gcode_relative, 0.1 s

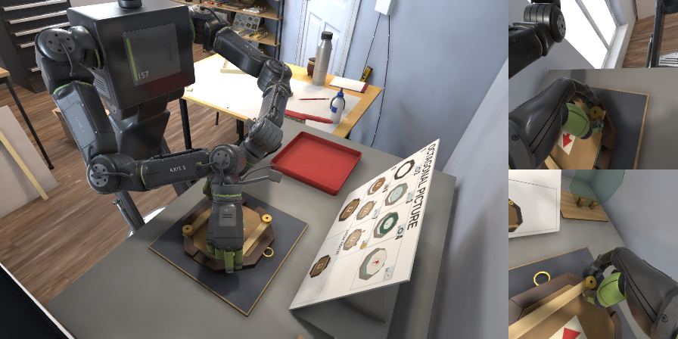R 599 -182 52, 0 0 -100, 68 -73 0, 27, tips 15 26 124, 24 68 126, 7 68 125, -10 41 66, -21 39 59. L 437 -61 53, 0 0 -100, 60 80 0, 28, tips 15 -25 124, 24 -68 126, 6 -68 125, -10 -41 66, -22 -39 59. Base. Camera 876 -457 632, -50 59 -64, 75 67 4

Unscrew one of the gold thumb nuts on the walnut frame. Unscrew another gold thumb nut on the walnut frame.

T1 G91 G1 X0.0 Y0.0 Z0.0 A0.0 B0.0 C0.0 S17.5
T1 M100 (index) 0.0 -1.0 0.0
T2 G91 G1 X0.0 Y0.0 Z0.0 A0.0 B0.0 C0.0 S18.0
T2 M100 (index) 0.0 1.1 0.0
